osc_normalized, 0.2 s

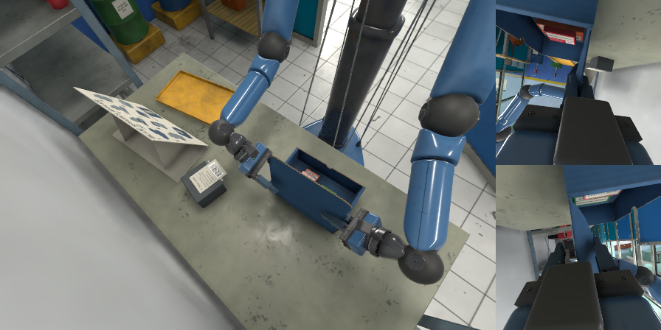R 560 9 153, 2 87 -50, -100 2 -2, 56. L 574 172 155, -14 -85 -50, 99 -15 -2, 10. Base. Camera 779 145 820, -29 -33 -90, -56 82 -13

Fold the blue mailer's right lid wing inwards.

[0.002, 0.010, 0.000, 0.001, 0.000, 0.016, 0.66, 0.000, 0.000, 0.000, 0.000, 0.000, 0.000, 0.99, 0.000, 0.000, 0.000]
